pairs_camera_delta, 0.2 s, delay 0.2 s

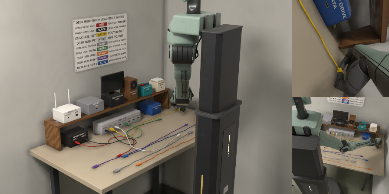R 240 87 2818, 40 64 66, -64 -32 70, 1, tips 22 41 128, 25 70 130, 8 52 86, -13 48 76. Base. Camera 1760, 0 -95 -32

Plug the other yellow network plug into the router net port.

position x=+0 y=-14 z=-7 rotation rx=-0.4 ry=-0.1 rz=-0.1 grip=-1 thumb thumb_x=+3 thumb_y=+20 thumb_z=-11 index index_x=+3 index_y=-20 index_z=-12 middle middle_x=+0 middle_y=+0 middle_z=-6 ring ring_x=+0 ring_y=+1 ring_z=-5
